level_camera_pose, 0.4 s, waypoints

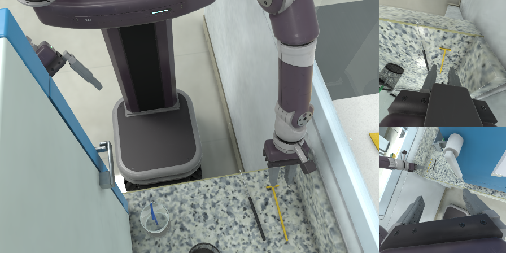R -227 621 366, 61 73 -30, -71 33 -63, 94. L 231 875 287, 3 92 -39, 99 2 13, 30. Camera 964, 0 89 45, 100 0 0
R443655342561573470429533437094 L558719322503592461599502513030

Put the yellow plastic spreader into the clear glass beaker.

L558731318506590457599500516030
